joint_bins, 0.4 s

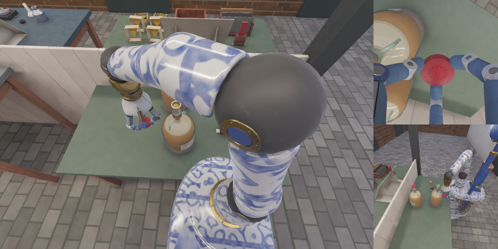R joints -66 12 -10 105 2 64 -34, 282 343 1032, 0 0 -100, 2 100 0, 37, tips 0 -25 146, 25 14 146, -23 14 146. Torso joints 511. Base. Camera 6 158 1519, 50 5 -87, 11 -99 0

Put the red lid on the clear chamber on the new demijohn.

150 106 116 121 125 155 103 40 128 128 128 128 128 128 128 128 128 128 128 128 128
